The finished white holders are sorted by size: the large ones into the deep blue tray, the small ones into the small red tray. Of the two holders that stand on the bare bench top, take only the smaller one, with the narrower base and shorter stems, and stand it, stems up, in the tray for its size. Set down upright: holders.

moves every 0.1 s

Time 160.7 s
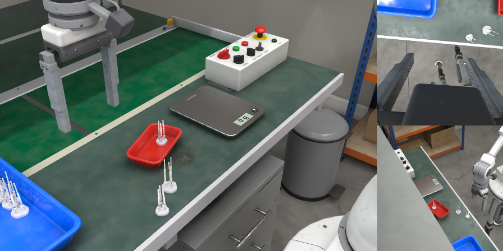C535 R464587380500600500564500577080e543501359

R500500500500500500492
R504505503
R511513507500501500492
R521525513
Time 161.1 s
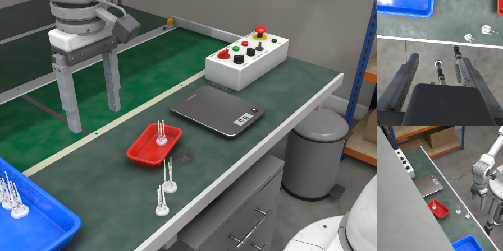C535 R466591382500600500564500576064e544501359

R529536518500502500492
R533544521500503500500
R533547520500504500492
R531550519500504500500
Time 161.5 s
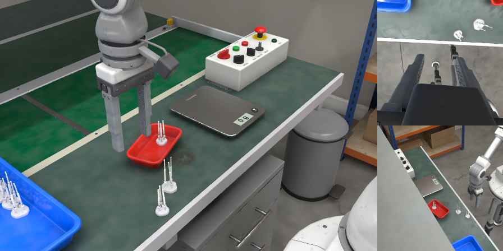C535 R479608390500600500568500574048e547501361

R529551518500503500500
R526552516500503500500
R522553514500503500500
R516547510
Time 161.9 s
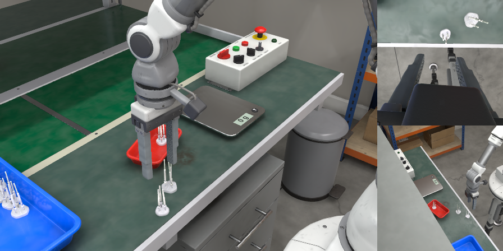C535 R487626395500600500570500571048e542503366

R510536506
R505521503
R502509501
hold
